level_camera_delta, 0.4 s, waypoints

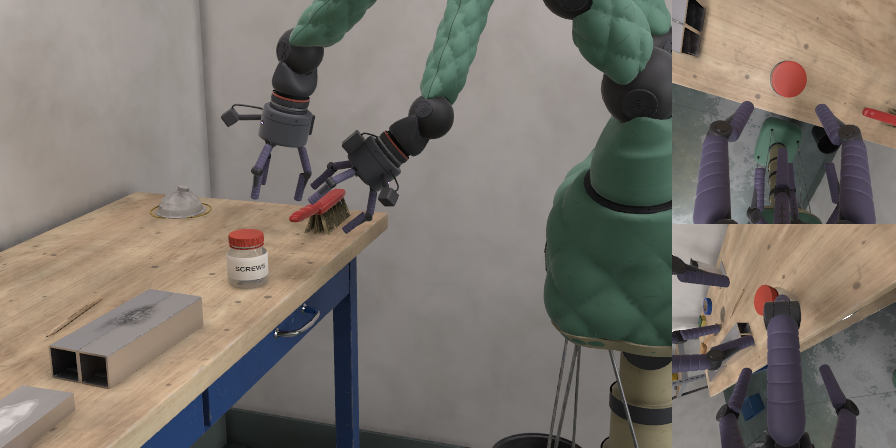R -34 442 1599, -77 64 1, 33 39 86, 102. L -118 407 1585, -23 97 8, -41 -17 89, 78. Camera 580, -1 28 96, 100 2 0

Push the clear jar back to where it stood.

R491499503494500498500 L492478432508501520500
